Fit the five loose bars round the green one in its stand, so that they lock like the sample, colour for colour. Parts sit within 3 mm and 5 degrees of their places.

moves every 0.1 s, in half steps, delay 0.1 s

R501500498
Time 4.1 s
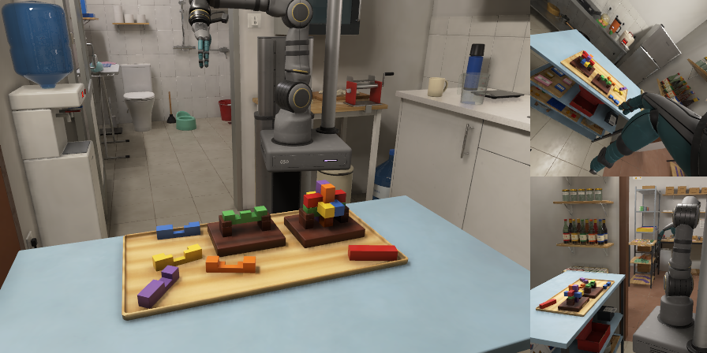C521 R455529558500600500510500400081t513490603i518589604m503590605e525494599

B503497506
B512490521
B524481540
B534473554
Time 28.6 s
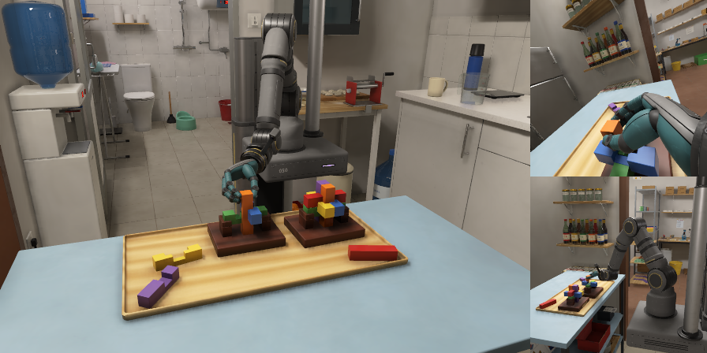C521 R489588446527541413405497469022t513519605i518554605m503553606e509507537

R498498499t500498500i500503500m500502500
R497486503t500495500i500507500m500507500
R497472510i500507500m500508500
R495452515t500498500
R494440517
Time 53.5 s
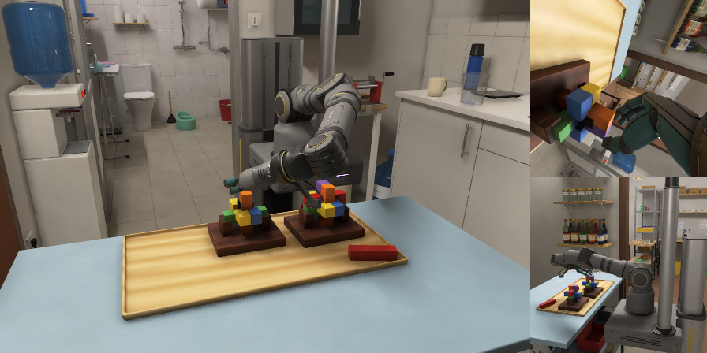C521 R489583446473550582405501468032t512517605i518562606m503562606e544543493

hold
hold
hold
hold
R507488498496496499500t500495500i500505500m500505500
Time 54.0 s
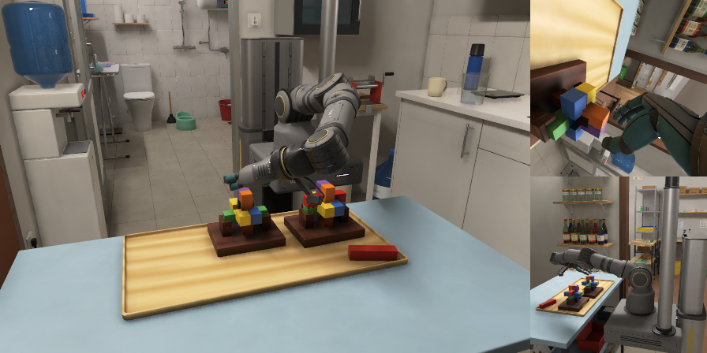C521 R489581446473550582405501468032t512517605i517562606m503562606e543543492

R518476495490490497500t500492500i500507500m500507500
R541470490482476492500t500493500
R564474485471462486500
R586492480461448479500
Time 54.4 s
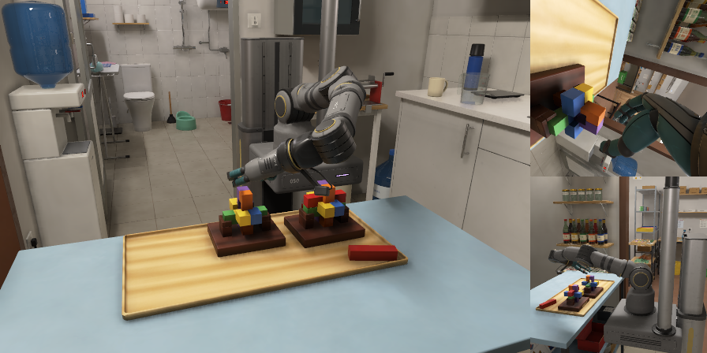C521 R493578445468555577408501461045t512511605i517568606m503568606e546539495

R602510476454440473500
R611526475455434464500
R614532474456432461500
R612534471460430455500
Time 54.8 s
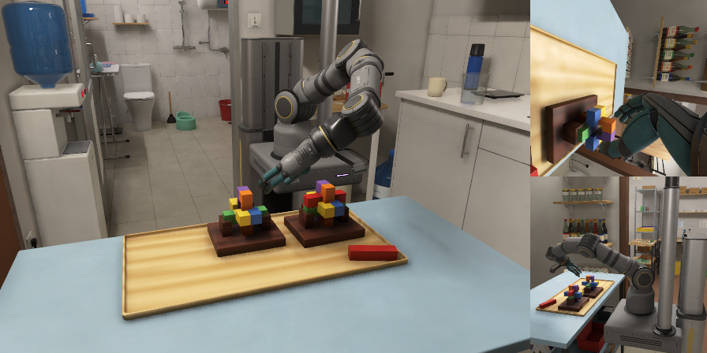C521 R511581439457579544429501429046t512510605i517569606m503569606e558521513

R610534471463430452500
R609538470469430448500
R607544469474432445500
R603552468481434443500
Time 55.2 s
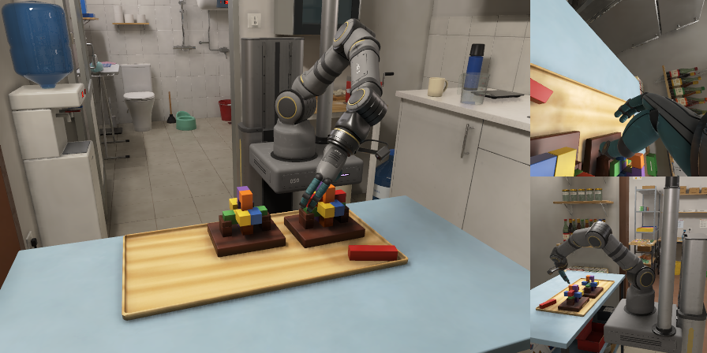C521 R529588433471595513462501407046t512510605i517569606m503569606e555510524

R596558470486438447500
R578562473490448455500
R558564477493460464500
R533558483495476477500
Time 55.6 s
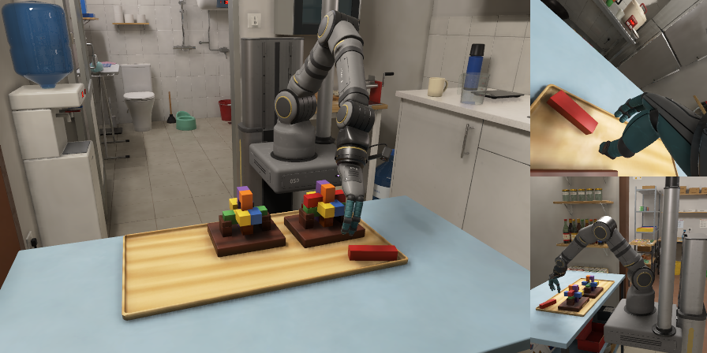C521 R543597429492600502490501400046t512510605i517569606m503569606e546507521

R516548490498488487500
R504530495
hold
hold
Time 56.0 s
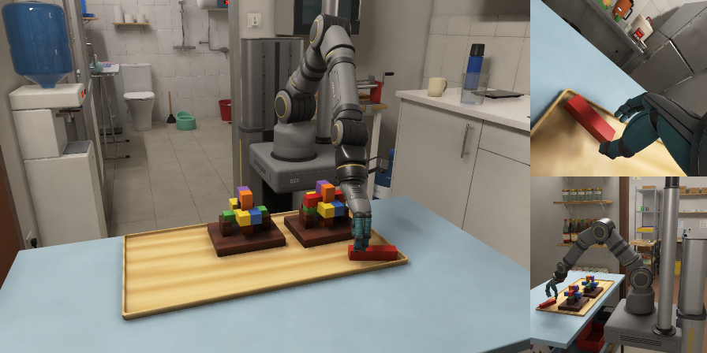C521 R547605428500600500498500400046t512510605i517569606m503569606e540509515

R498500499
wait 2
R498512499t500506500i500495500m500495500
R498522499
R498530499i500495500m500494500
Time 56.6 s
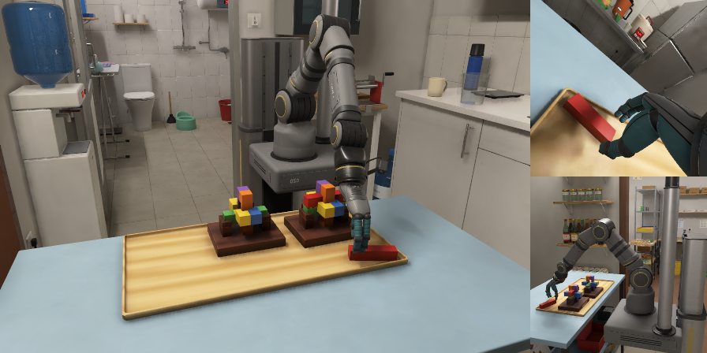C521 R546605428500600500498500400045t512510605i517568606m503568606e540509515

R498528499t500505500i500494500m500494500
R498520499t500504500i500494500m500494500
Rt500504500i500494500m500494500
Rt500504500i500494500m500494500
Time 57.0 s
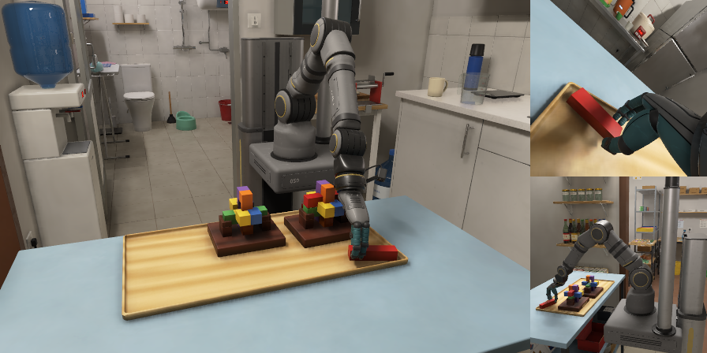C521 R546610428500600500498500400031t512517605i517561606m503560606e540511513

Rt500505500i500494500m500494500
Rt500505500i500494500m500494500
Rt500505500i500494500m500494500
Rt500504499i500497499m500498499
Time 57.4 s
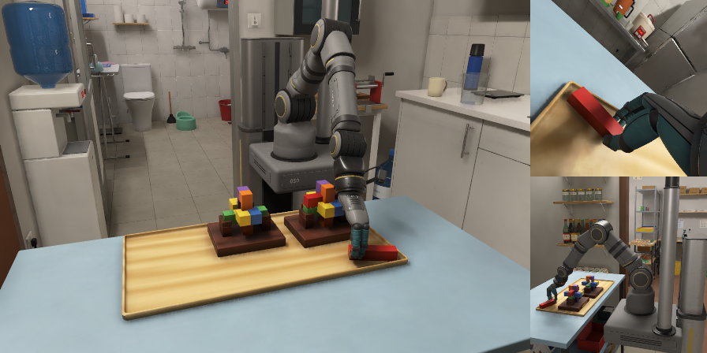C521 R546610428500600500498500400021t513520605i517554606m503554606e540511512

Rt501509498i500495498m500498498
Rt501514496i500493497m501497498
hold
Rt501514496i500491497m501494498
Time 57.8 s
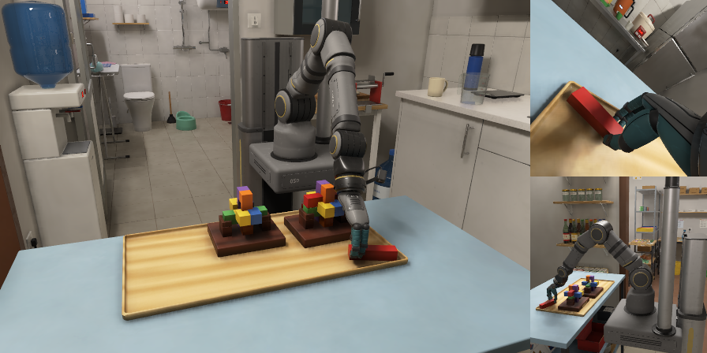C521 R546610428500600500498500400019t513521605i518553605m503553605e540511512

R500496500m500494498
R498484499
R494470500500498500500
R474454502500496500500
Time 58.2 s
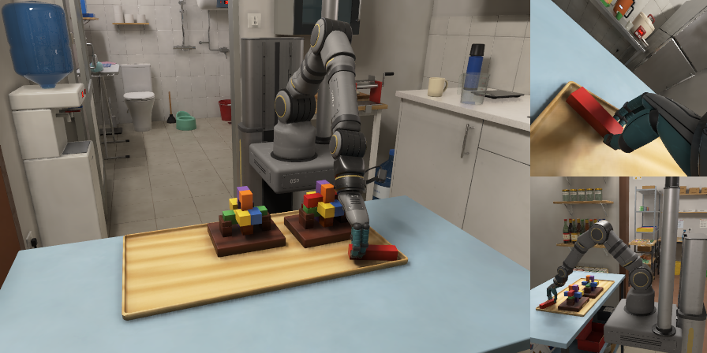C521 R546610428500600500498500400019t513522604i518553605m504553606e540511513

R450444505500494500500
R422438508500492500500
R398436511500490500500
R382434512500488500500
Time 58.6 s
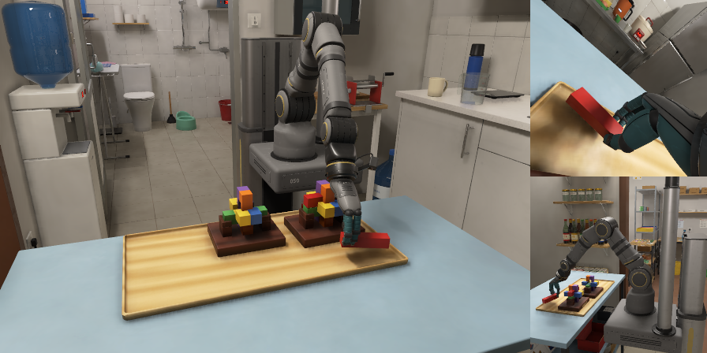C521 R540602428500600500501500400019t513522604i518553605m503553606e533506516

R376434514500486500500
R374436514500486500500
R370438512500486500500
R370438512500486500500
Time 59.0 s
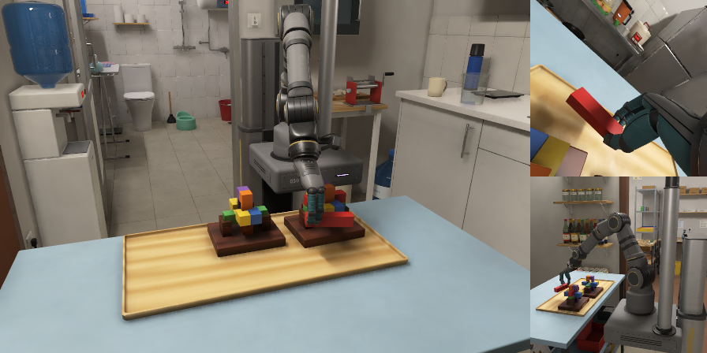C521 R521591431500600500508500400019t513522604i518553605m503553606e517502522

R369438514501486498500
R369440514500486500500
R369444516500486500500
R367452516500484500500
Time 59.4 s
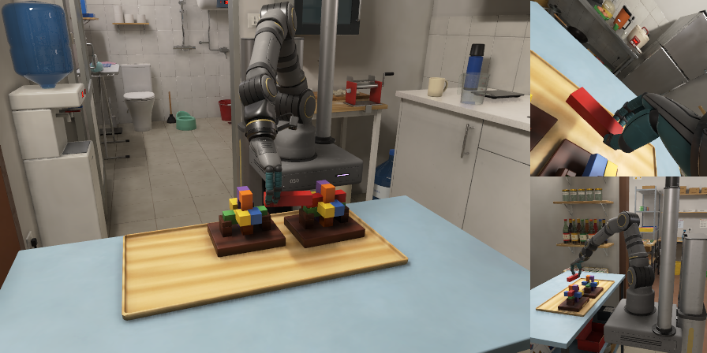C521 R498580433500600500517500401019t513522604i518553605m503553606e505501528

R365462515500484500500
R365478515500486500500
R369496514500486500500
R391522513502488501500
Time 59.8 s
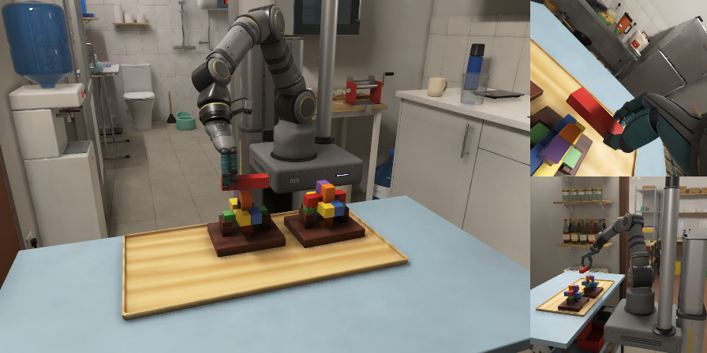C521 R478575436500600500524500403019t513522604i518553605m503553606e499503529

R415544510502490501500
R445566507
R467576506500496500500
R488568505
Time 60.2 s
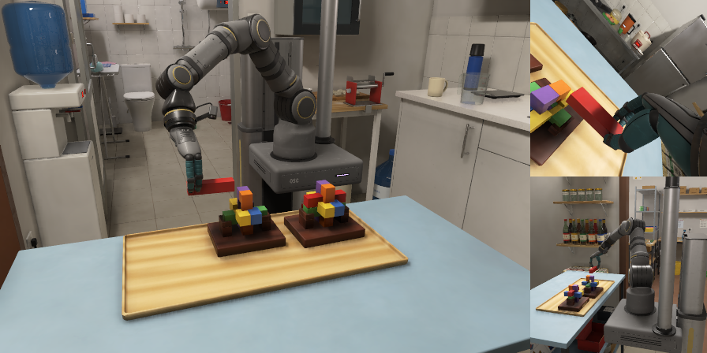C521 R463580438500600500530500405019t513522604i518553605m503553606e489510526

R501552504
R506530502
hold
hold
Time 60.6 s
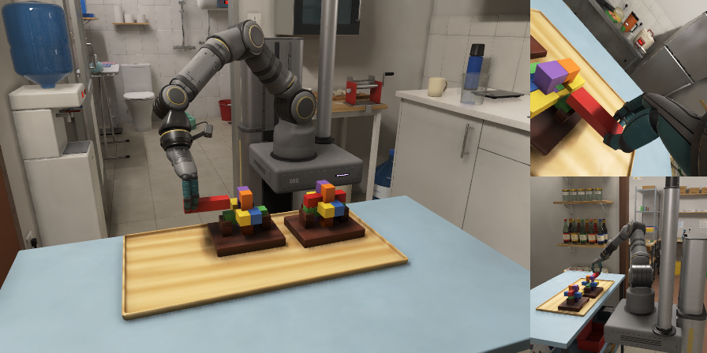C521 R461590438500600500531500405019t513522604i518553605m503553606e486513525

hold
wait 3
R503502499
R504506499501500498500
R506510500
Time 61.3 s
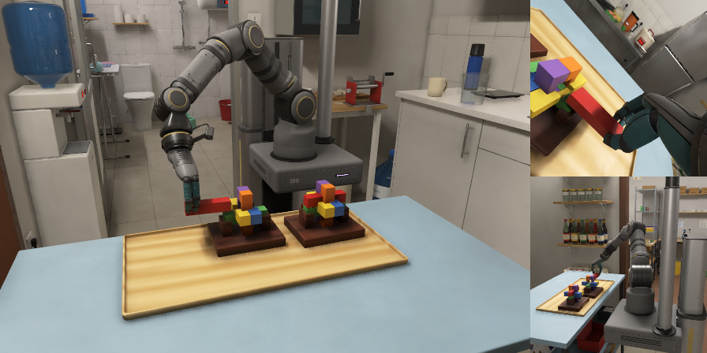C521 R462590438500600500531500405019t513522604i518553605m503553606e486513525

R508512501501498496500
R510510501t502514497
R512508502
R514504502
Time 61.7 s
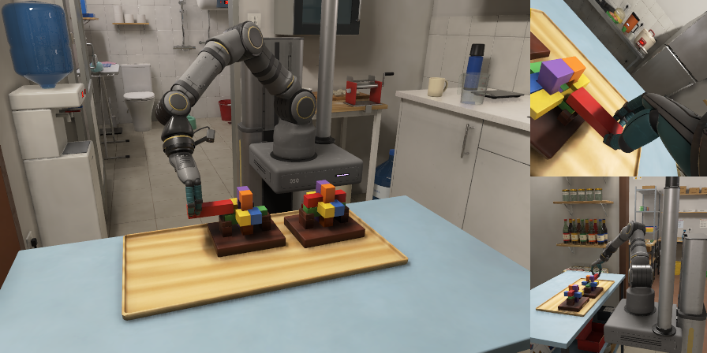C521 R463592439502600501532500405019t513522605i518553605m503553606e485513525

R514502502
R514500502
R513500504
R515500505
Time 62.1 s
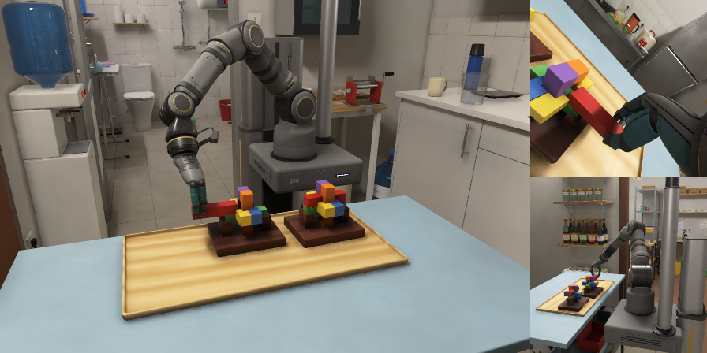C521 R465593439502600501532500405019t513522605i518553605m503553605e486513525

R515500505
R516498503
R516498503
R516498503
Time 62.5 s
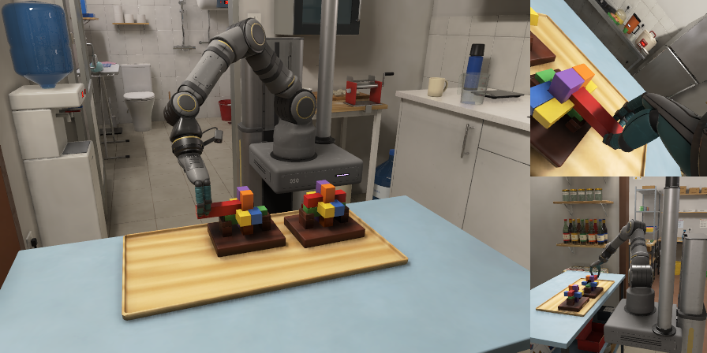C521 R468593440502600501532500405019t513522605i518553605m503553605e487511526

R513500504
R513500504
R513500504
R516500503
